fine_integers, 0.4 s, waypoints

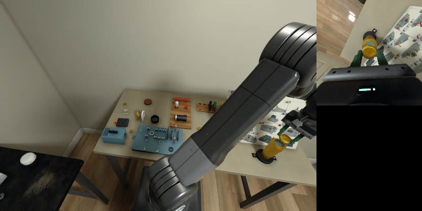R 361 -498 195, -1 0 -100, 77 64 -1, 42. Base. Camera -89 11 751, 70 12 -70, 17 -99 0
36094,-49814,19543,-13302,-28377,76,4199,0,0,0

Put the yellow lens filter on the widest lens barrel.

36087,-49838,18804,-13320,-28398,95,3204,1,29,-1
